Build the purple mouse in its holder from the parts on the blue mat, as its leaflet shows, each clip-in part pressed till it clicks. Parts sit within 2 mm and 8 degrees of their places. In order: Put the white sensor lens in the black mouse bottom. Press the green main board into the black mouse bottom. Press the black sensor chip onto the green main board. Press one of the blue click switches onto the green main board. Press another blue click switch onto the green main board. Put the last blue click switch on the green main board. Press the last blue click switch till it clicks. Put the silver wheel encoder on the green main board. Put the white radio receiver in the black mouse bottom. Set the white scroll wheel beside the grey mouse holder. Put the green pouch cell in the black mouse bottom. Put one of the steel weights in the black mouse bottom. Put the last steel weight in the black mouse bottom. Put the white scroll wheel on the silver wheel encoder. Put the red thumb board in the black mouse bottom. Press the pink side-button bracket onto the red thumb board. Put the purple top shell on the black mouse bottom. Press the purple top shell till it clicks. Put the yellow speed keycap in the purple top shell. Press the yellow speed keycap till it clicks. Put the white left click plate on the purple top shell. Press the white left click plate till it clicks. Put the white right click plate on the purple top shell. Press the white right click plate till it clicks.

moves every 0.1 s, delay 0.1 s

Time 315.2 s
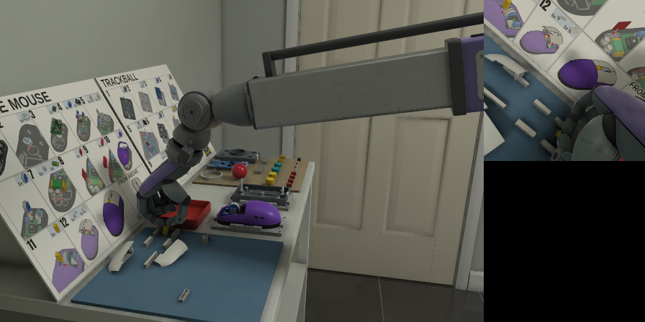C517 R467589437521598496404521520000t518538604i520554603m506533580r492529572l484531563e507529428

R502482501500509500500m500499496r500499496l500500497
R504478501500514500500t500506497i501496498m500499496r500499496
R507475502500521500500m500499496r500499496l500501498
R512476505499527500500m500499496r500500496l500501498
R519480507499529500500
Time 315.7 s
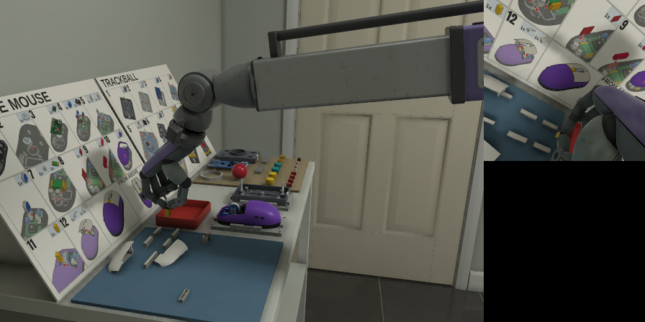C517 R468579437519598490413521544000t518538605i520554602m507532574r492528567l483531559e508522425

R524486509500529499500t500506496m500500497r500500497
R527493510500528499500
R528497511500528499500
R529499511500529499500
R529500510500529499500
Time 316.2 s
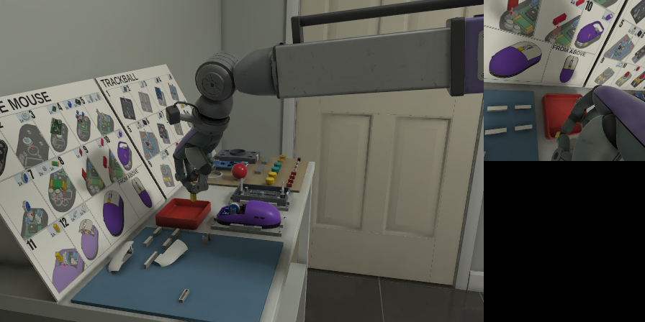C517 R481574442511598481447522582000t518538605i520554602m507532570r492528565l483531557e516516422

R529500510500529499500
R530500510500529499500
R529500510500528499500
R528502509500528499500
R528506509500529500500
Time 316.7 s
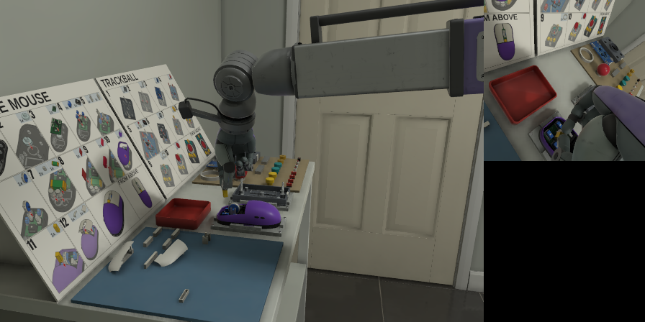C517 R495574447500597477496523597000t518538605i520554602m507532570r492528565l483531557e523516422

R522510507500524500500
R514515504500517499500t501506495i500497499m500501500r499501498l501500500
R506513502500510499500
hold
R502501500
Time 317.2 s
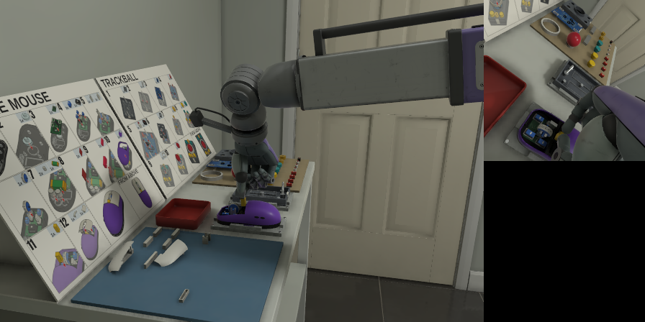C517 R502580449493597479528523593000t518538604i519555603m507533570r492528564l483531557e525521424

hold
hold
R501499501502500501500
R502499501504500501500
R502499500506500502500t500505497i501495496
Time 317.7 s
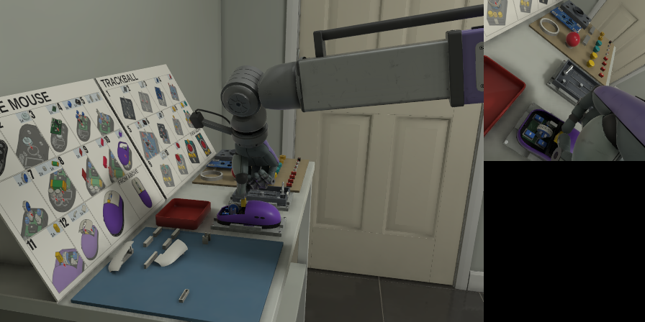C517 R502581450492598481528521594000t518539603i519555604m507533570r492529564l483531556e525521423

R502499500506500502500
R502500500506500503500
R502500500506499502500
hold
R502500500501500501500
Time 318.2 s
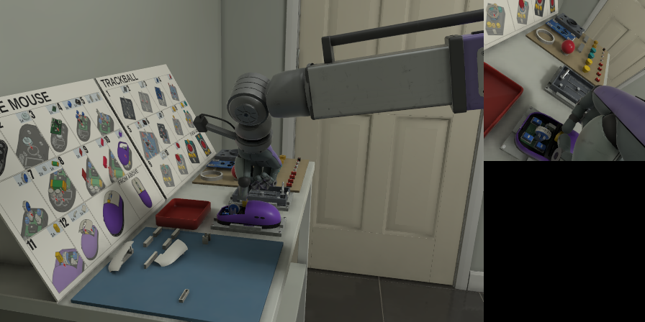C517 R503581450489599491526512596000t518539603i519555603m507533570r492529564l483531556e528523419

R501501501
R501502501
R501502501
R501502500
Rt501504499i501497499
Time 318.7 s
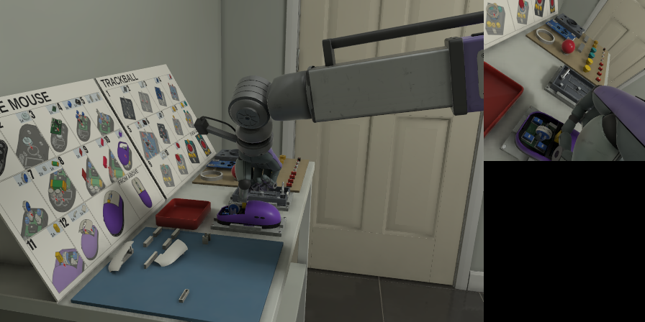C517 R503582450489599491526512596000t518540602i520552601m507533570r492529564l483531556e528524418

R501501501
hold
Ri500497498
Rt500505498
R501499501
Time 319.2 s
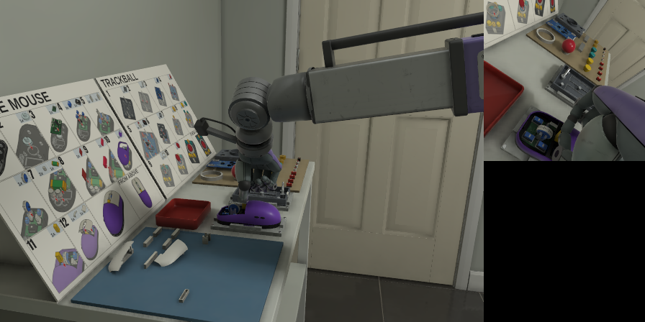C517 R503582450489599491526512596000t518541603i520552602m507533570r492529564l483531556e528525418

hold
hold
hold
hold
Rt501504498r500500499
Rt501501499i500501500m500500505r500500503l501499504
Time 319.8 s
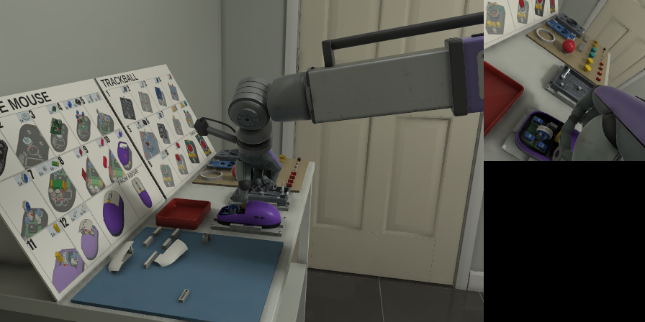C517 R503582450489599491526512596000t517541603i520552602m507533570r492529564l483531556e528525418

Rt500496502i499506502m500500509r500501509l500501509
Rt500494502i499509503m500503513l500500510
Rm500503510l499502510
Rt500497499i499505501m500502506r499501503
Rt500499499i499501500m500501503r499501503
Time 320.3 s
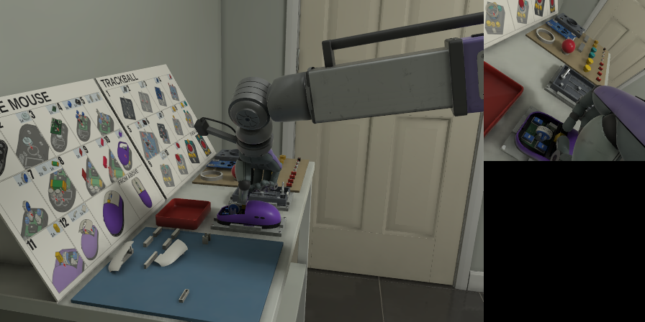C517 R503582450489599491526512596000t518535605i519560604m507535583r492530574l482531567e528525419

Rm500501502r500501503
Rr500501502
R501496500l501500501
R501493500
R501491500
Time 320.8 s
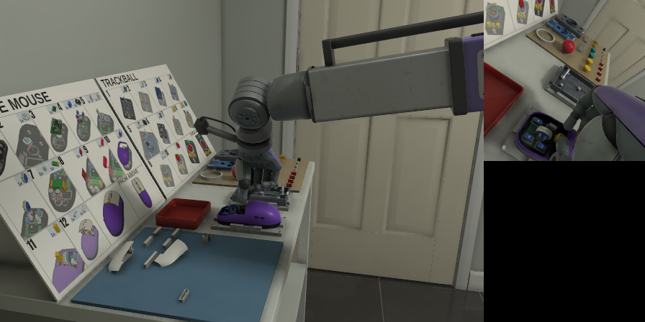C517 R503581450489599491526512596000t518535604i518561604m507536586r492531578l482532570e528524419

R501491500
R501494500
R501497500
hold
hold
R501493500
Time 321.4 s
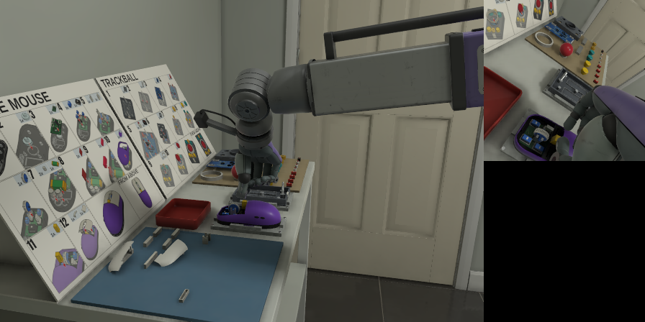C517 R503579450489599491526512596000t518535604i518561604m507536586r492531578l482532571e528522418

R501488500500499500500
R501490500502493501500
R502495500504486502500
R502497500505482503500
R502497501505482504500
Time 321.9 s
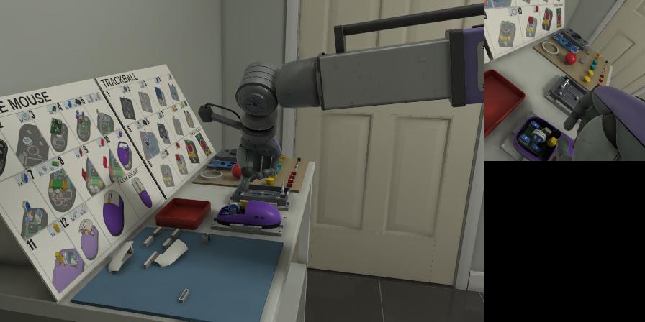C517 R503575450488599493513509599000t518535604i518561604m507536586r492531578l482532571e531520417

R502497500505482503500
R501497500505483503500
R501497500505482503500
R502498500505482504500
R502498500505482504500
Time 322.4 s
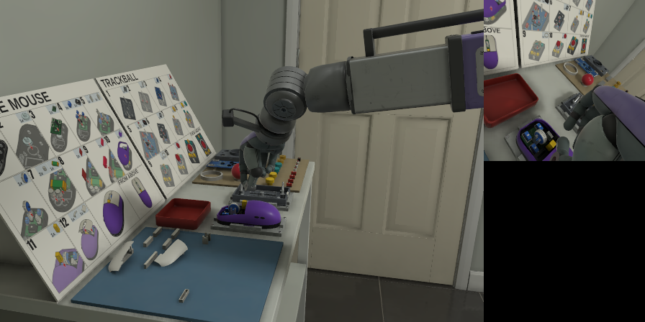C517 R503574450485599497483500599000t518535604i518561604m507536586r492531578l482532571e542521416

R502497500505483503500
R502497501505483503500
R502498500505482503500
R502498500505482503500
R501497500504482503500
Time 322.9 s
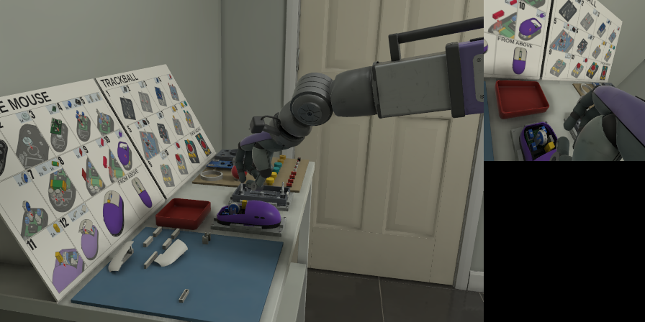C517 R503574450480598501449489586000t518535604i518561604m507536586r492531578l482532571e552523417

R501497501504482504500
R502498501505482504500
R502498500505482503500
R502498501505482503500
R502497501504482503500
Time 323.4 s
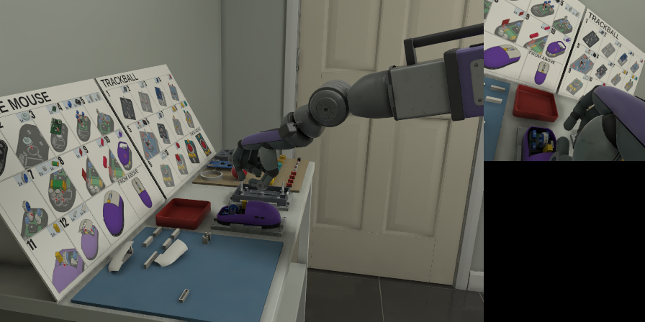C517 R503573450475597502425479563000t518535604i518561604m507536586r492531578l482532571e560524422

R502497501504482503500
R501498500505482503500
R501498501505482503500
R502498501505482503500
R502498501504483503500
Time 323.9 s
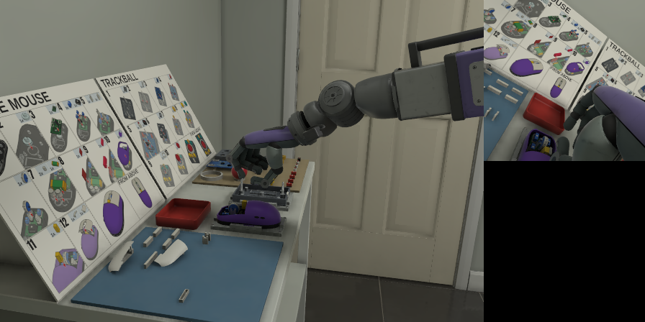C517 R503571451469595502411470534000t518535604i518561604m507536586r492531578l482532571e565526430

R501498500502489502500
hold
hold
hold
Rt503502501i500503501m499501502
Rt524513503i498520509m498510516r499503504l500501502
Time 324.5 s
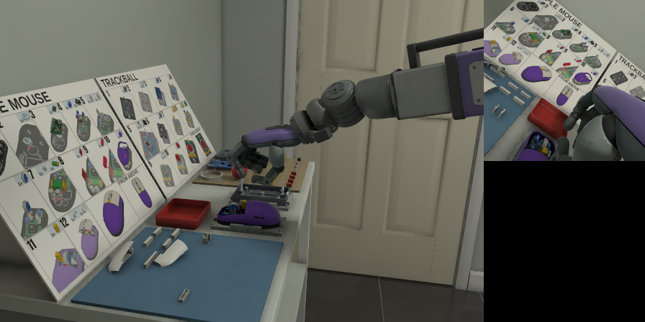C517 R503571451467594500408468521000t518535604i518561604m507536586r492531578l482532571e566527434

Rt541529496i501552506m496547536r496523531l497506513
Rt541543483i505563494m499585525r491570538l487535531
Rt521549472i507553480m502592497r493592515l480568521
Rt499542472i507525485m500561480r496582483l483573498
Rt489527481i504509492l488547484
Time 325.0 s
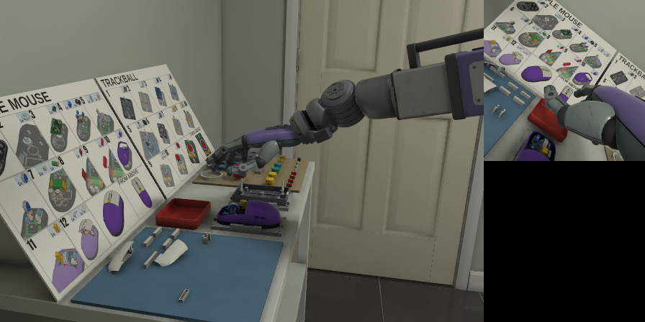C517 R503571451467594500408468521031t568585586i523633600m506630614r483613614l465584602e566527434

Rt493511490i501499502m499506495
Rt496494505i495479517m499483512r500496503l498503497
Rt493478514i491449526m499439519r501460522l502483511
Rt483464514i493427518m500410498r505415511l510448514
Rt472457502i498438505m502419471r507409480l517430495
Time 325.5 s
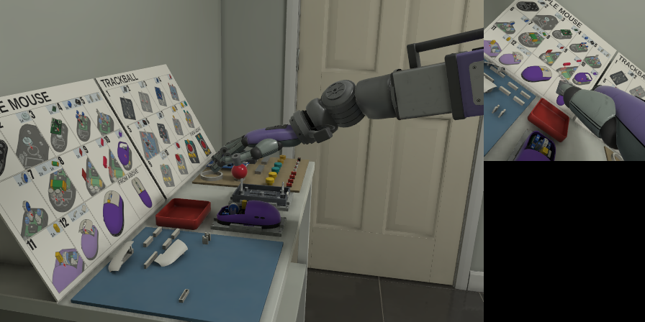C517 R503571451467594500408468521000t553588585i518600620m504601623r483613614l460603595e566527434

Rt473464494i501464497m503457471r507438462l516442476
Rt482478496l516472472
Rt492491497m500495492l508491484
Rm500497493r500498495
R501502500t498499499i500498499l502499497
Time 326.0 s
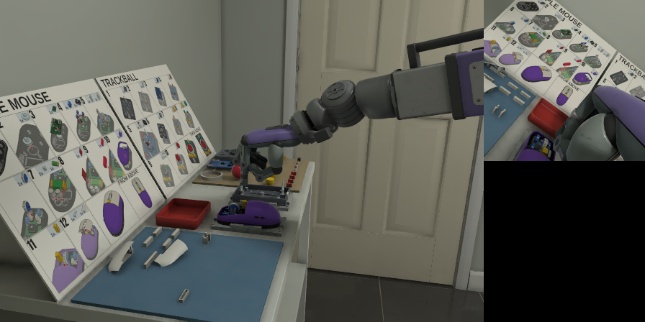C517 R503571451467594500408468521000t524546583i518552620m506538592r491532581l479534574e566527434

R501507500t499499499l501499498
R500511500t499499498i500499500
R500512500501500501500t499499498
R500511500
R501508500
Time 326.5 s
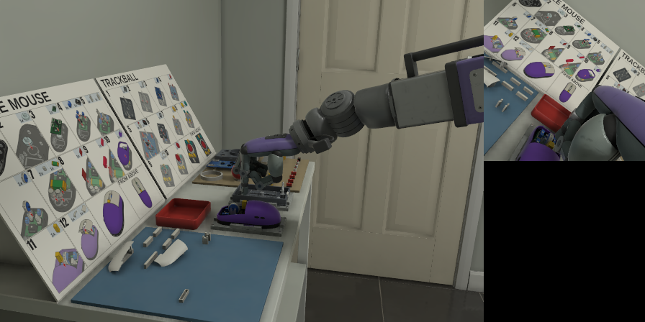C517 R503576451466594501408467521000t522545580i518550619m506536587r491532578l481532571e566530434

R501504500
hold
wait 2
R501500500
R501502500
R501503500
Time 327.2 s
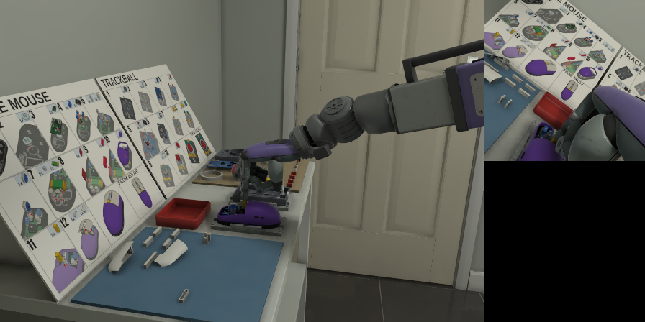C517 R503578451466594501408467521000t522545580i518550619m506536587r491532578l481532571e566533434

R501503500
R501504500
R500505500
R500506500
R500507500i500498499
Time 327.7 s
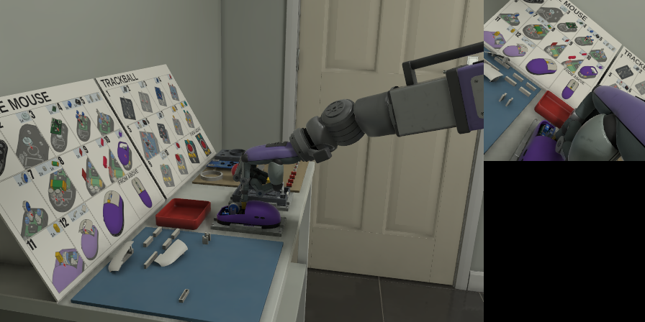C517 R503579451466594501408466521000t522545580i517551620m506536587r491532578l481532571e566534434

R500508500
R500500500
Ri501494498
hold
Ri501495499
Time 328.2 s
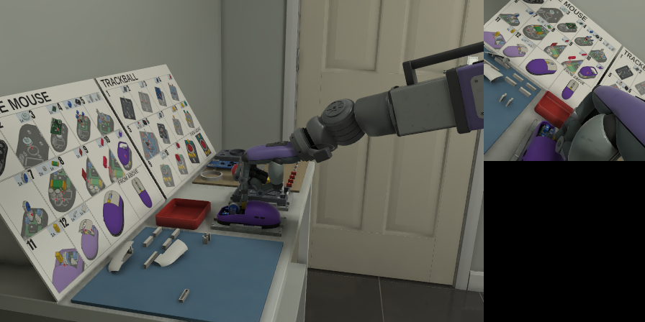C517 R503579451466594501408466521000t522545580i518550619m506536587r491532578l481532571e566534434

Ri501496499
Ri500497499
R501497500i500499499
R501490500
R501483500
